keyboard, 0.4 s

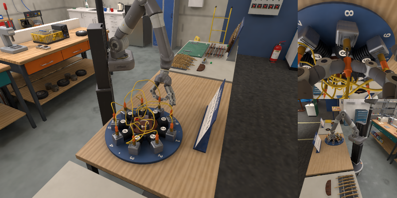R 69 658 974, -16 90 -40, 88 -5 -47, 8, tips 0 -16 157, 30 94 176, 0 15 161, -30 95 177. Base. Camera 1644, 0 56 83, 100 0 0

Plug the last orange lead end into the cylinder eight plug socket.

> f10 x8 thumb 0 2 -2 middle 0 0 1
